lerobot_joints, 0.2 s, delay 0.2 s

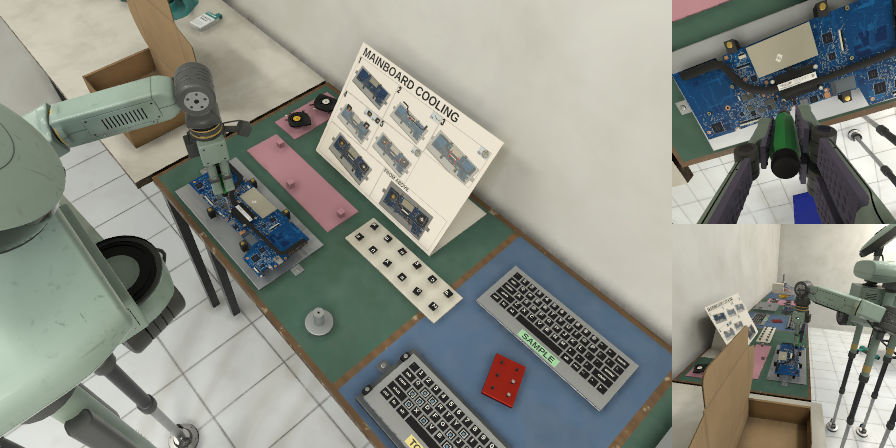R joints -105 103 69 127 67 98 -8, 503 217 145, 0 0 -100, -31 -95 0, 20. Torso joints 616. Base. Camera 227 -493 974, 38 45 -81, 76 -65 0
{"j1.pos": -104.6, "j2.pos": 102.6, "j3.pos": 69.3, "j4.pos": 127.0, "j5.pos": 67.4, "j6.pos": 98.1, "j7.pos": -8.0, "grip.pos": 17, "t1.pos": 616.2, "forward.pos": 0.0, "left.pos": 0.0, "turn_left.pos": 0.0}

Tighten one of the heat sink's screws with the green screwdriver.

{"j1.pos": -104.4, "j2.pos": 102.2, "j3.pos": 69.3, "j4.pos": 127.0, "j5.pos": 67.8, "j6.pos": 98.5, "j7.pos": 45.4, "grip.pos": 0, "t1.pos": 616.3, "forward.pos": 0.0, "left.pos": 0.0, "turn_left.pos": 0.0}
